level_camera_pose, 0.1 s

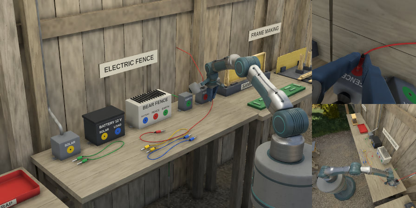R 348 1062 2498, 1 96 29, -71 22 -67, 11. Base. Camera 1111, 0 40 92, 100 0 0
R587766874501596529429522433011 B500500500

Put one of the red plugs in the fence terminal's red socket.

R586766876501596530429522433006
